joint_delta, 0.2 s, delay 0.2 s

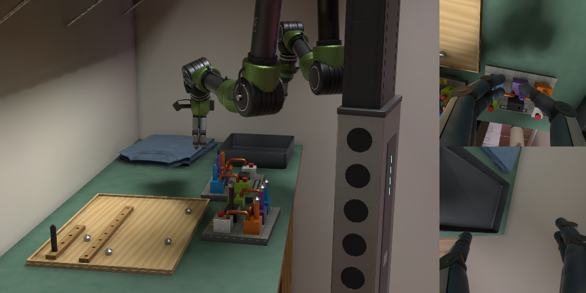R joints 51 -17 131 0 -106 -1, 320 -512 1095, 48 -57 -67, 43 -51 74, 126, tips 0 -75 146, 12 74 147, -12 74 147. L joints -38 3 96 21 -66 145, 417 -87 979, -1 3 -100, 34 -94 -3, 24, tips 0 21 145, 12 -20 147, -12 -19 146. Torso joints 821. Base. Camera -454 1718 1481, 39 -88 -25, -91 -41 0

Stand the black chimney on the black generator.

R499501499499500501500t500500500i500500500m500500500 L729417597580419351501t500500500i500500500m500500500 B500500500
